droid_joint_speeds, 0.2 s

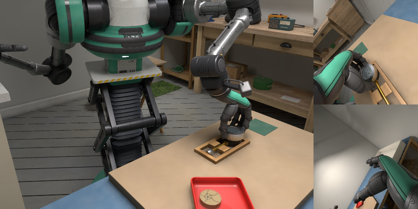R joints -30 2 65 143 -70 48 -143, 317 -386 1099, 70 71 11, 71 -70 4, 96, tips 15 -12 123, 21 106 124, 4 106 125, -13 107 122, -28 104 102. L joints 107 19 -116 80 88 -103 156, 523 154 881, -1 0 -100, 15 -99 0, 51, tips 16 -12 124, 21 -78 125, 4 -77 125, -12 -71 122, -28 -73 109. Torso joints 237. Base. Camera 1026 -291 1248, -84 36 -41, 39 92 1

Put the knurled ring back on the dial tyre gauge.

[0.00, 0.00, 0.01, 0.01, 0.00, 0.00, 0.01, 0.00, 0.000, 0.000, 0.000, 0.000, 0.000, 0.000, 0.000, 0.000, 0.000, 0.000, 0.000, 0.000, 0.000, 0.000, 0.000, 0.28, 0.25, -0.24, 0.73, -0.53, 0.49, -0.78, 0.63, 0.000, 0.000, 0.000, 0.000, 0.000, 0.000, 0.000, 0.000, 0.000, 0.000, 0.000, 0.000, 0.000, 0.000, 0.000, -0.002, 0.000, 0.000, 0.00]
